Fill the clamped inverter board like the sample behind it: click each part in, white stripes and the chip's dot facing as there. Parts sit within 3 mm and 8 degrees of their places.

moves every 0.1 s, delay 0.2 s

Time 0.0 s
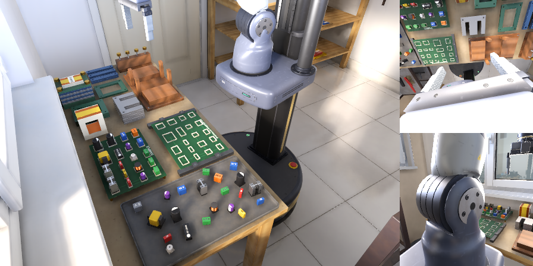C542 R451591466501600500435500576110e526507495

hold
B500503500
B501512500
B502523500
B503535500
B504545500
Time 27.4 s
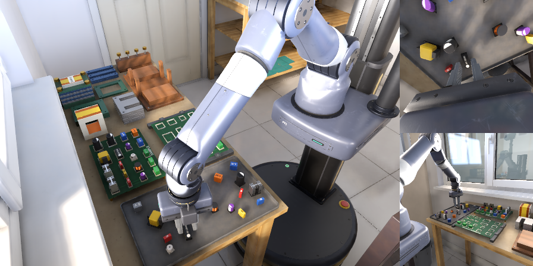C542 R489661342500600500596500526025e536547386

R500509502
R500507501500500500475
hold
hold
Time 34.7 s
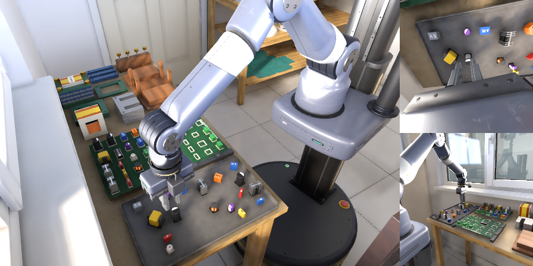C542 R479653347500600501579499562022e533545391

R499514470499498500500
R500512485
R500507495
hold
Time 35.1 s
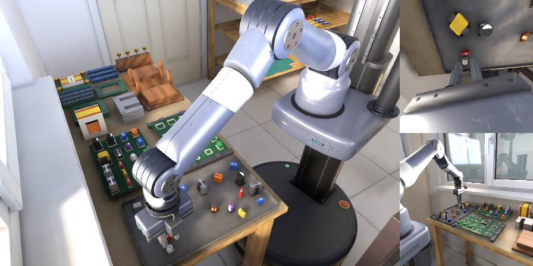C542 R479659333501600500577499564022e532555383

hold
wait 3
R500499502
hold
hold
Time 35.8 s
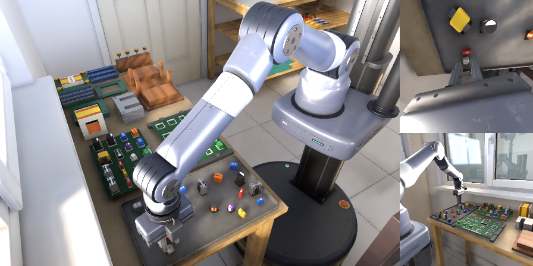C542 R479660332500600500577500564022e532557382

hold
R500504500
R500509499500499501500
R500511499
R500508500500500500478
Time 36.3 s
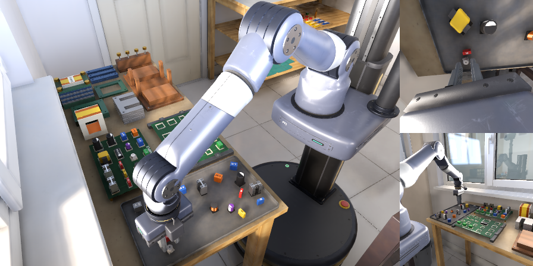C542 R479661332500600500577500564022e532558382

R500504501
hold
hold
R501499501
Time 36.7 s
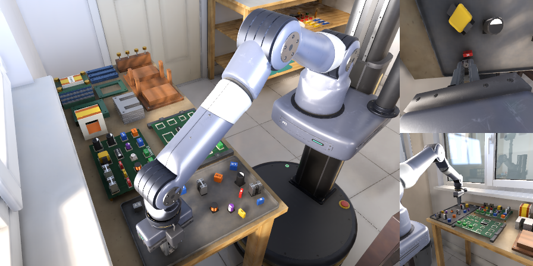C542 R479664332500600500577500564012e531560381

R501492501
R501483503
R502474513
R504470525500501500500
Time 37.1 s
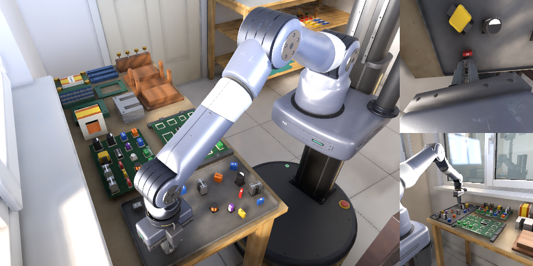C542 R479662332500600500577500564011e531559381

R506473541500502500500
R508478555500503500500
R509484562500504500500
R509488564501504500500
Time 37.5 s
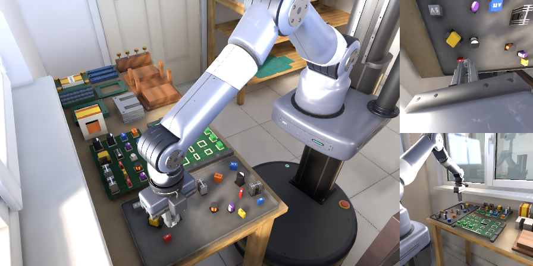C542 R481650348500600500579501562011e535542392

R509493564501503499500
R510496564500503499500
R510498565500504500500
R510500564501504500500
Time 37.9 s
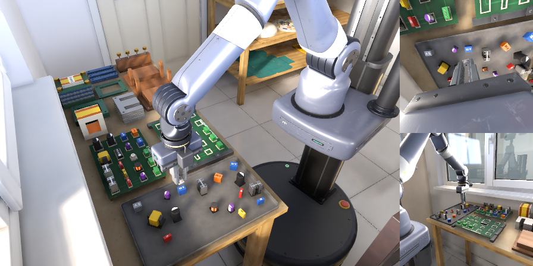C542 R484647372500600500581500558013e537532403

R509502563501503500500
R509505564501503500500
R509508563501504500500
R509512562500504500500
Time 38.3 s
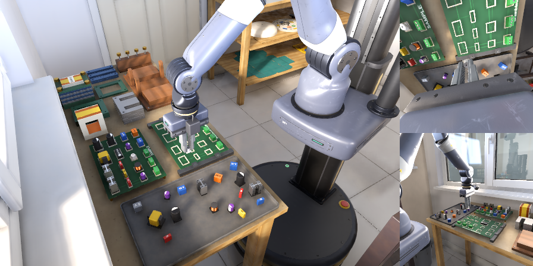C542 R488647400500600499584501554011e540524418

R508516555500503500500
R506519544501502500500
R504519527
R502516513
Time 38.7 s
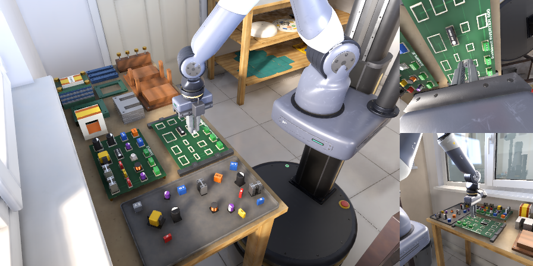C542 R492654427500600499587500549011e537523432

R501509504
hold
hold
hold
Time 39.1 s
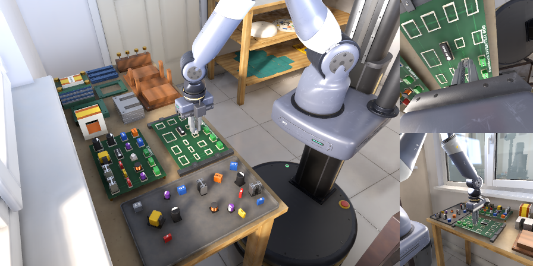C542 R493659430500600500587500549011e534525434

hold
hold
hold
R500500499
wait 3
R501502500
R501504500
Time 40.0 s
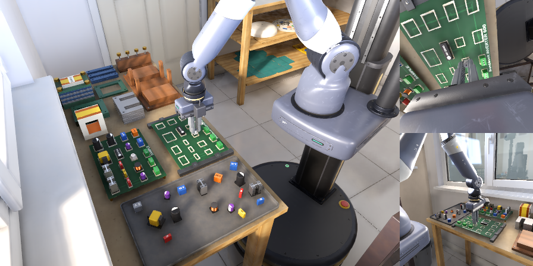C542 R493659430500600500587500549011e533526433

R500506500
R500508500
R501509501
R501513501
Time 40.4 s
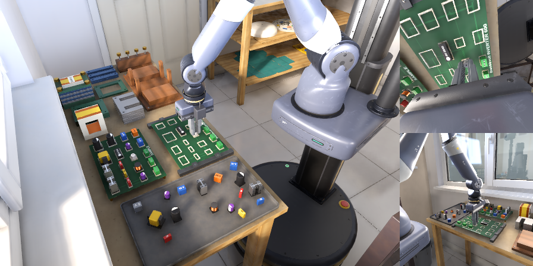C542 R493661430500600500587500549011e532527433

R501516501
R501518501
R501519501
hold
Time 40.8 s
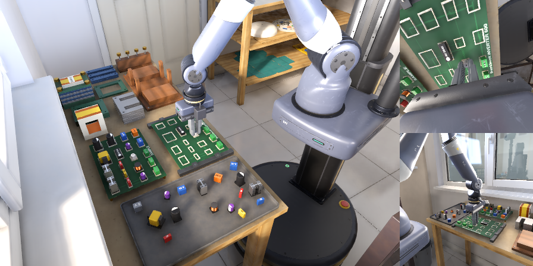C542 R493662430499600500587501549012e531527433

hold
R501508500
R501501500
R501499500
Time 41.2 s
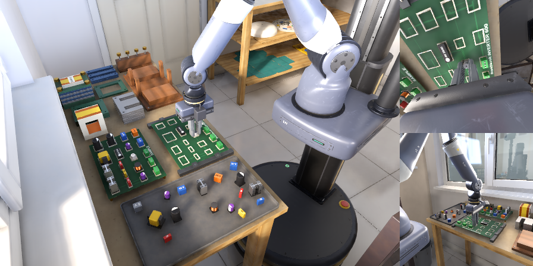C542 R492662430500600500587500549012e531528433

R500499500500500500510
R500499500500500500509
hold
hold
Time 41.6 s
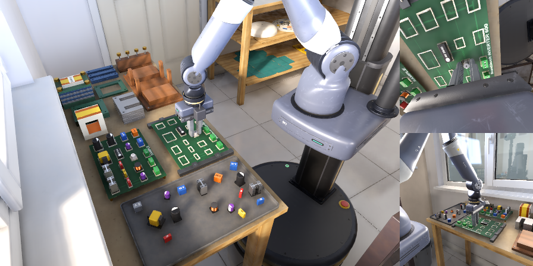C542 R492662429500600500587500549022e531528433

R501498501
R501492501
R501484499
R500480495500498500500
R498480488500494500500
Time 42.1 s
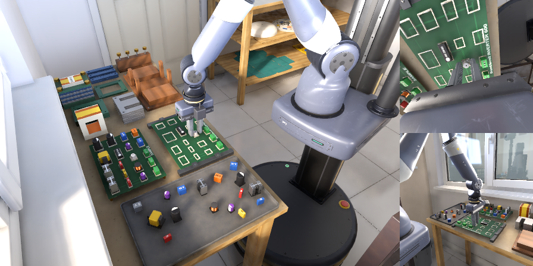C542 R493659430500600500587500549021e534525433

R495483472500485500500
R493486456500477500495
R491490445500472500500
R490493440500470500500
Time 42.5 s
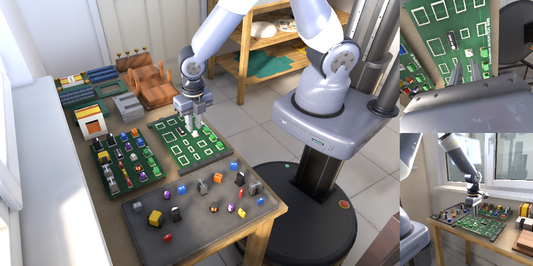C542 R491652423500600500581500558021e538523430

R490495438500468500500
R490497438500468500500
R489499439499468500500
R489501439499468500500
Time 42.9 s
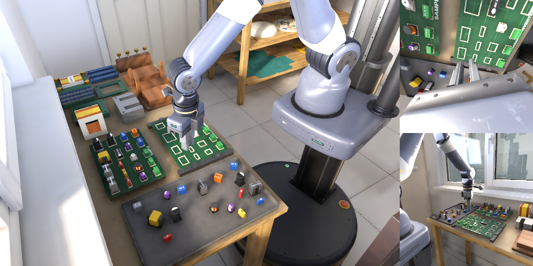C542 R487649398500600501548500588016e538525418

R490502440500469500500
R490504439500469500500
R490506440499469500500
R490509441499469500500
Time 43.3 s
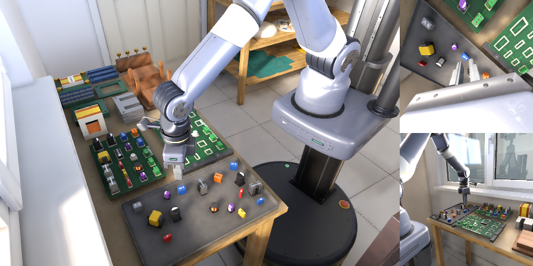C542 R482649368500600501496499600016e535536400

R491513448500473500500
R493516457500478500500
R495515474499486501500
R498512488499493501500
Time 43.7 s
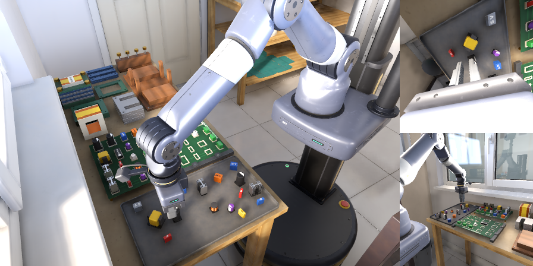C542 R478653346500600501458499591016e533547390

R499507497
hold
hold
hold
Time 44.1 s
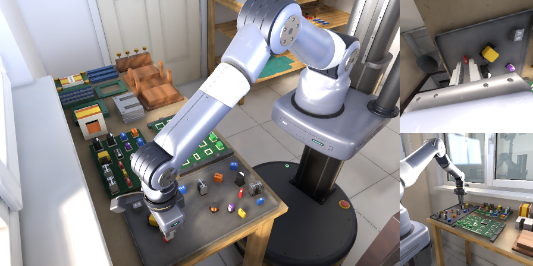C542 R477659338500600500446500584016e531554385

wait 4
R500505501500499500500
R500511501
R500513501
R500510501499500500484
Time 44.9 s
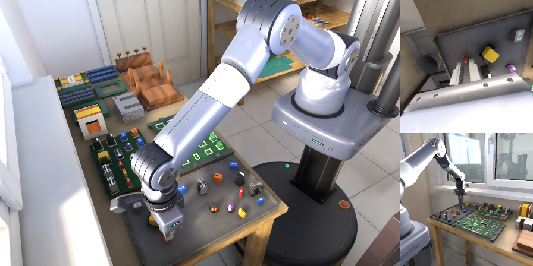C542 R477660338500600500446500584016e531555385

R501506501
R501502501500500500500
hold
R500498501
